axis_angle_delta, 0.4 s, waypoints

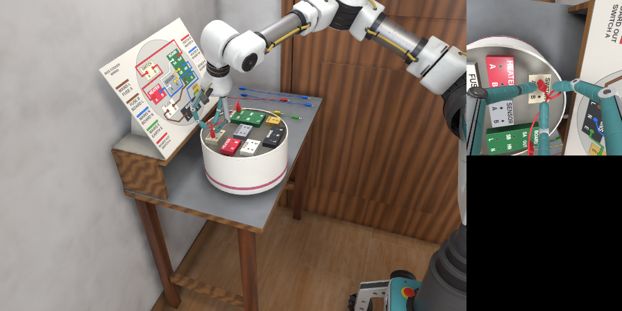R 747 -77 952, 24 -15 -96, 82 -51 28, 28, tips 0 -20 200, 18 10 199, -18 10 199. Base. Camera 351 764 1553, 29 -73 -61, -94 -32 -7

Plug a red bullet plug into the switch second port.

position: -0.1 0.1 0.8; gripper: 2.5; thumb: 0.0 0.0 0.0; index: -0.2 0.0 0.0; middle: 0.2 -0.1 0.0
